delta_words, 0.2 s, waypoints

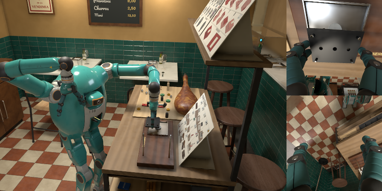R -365 573 1069, 0 100 0, 57 0 82, 126, tips 0 -75 146, 12 74 147, -12 74 147. L 74 793 1316, 0 100 -1, -9 -1 -100, 115, tips 0 68 146, 12 -64 147, -12 -64 147. Base. Camera 1767, 1 42 91, 100 -1 0

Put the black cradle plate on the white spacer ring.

R right 0 L right 26 down 1 near 2 ccw 1 close 15t500482503i500514502m500514502
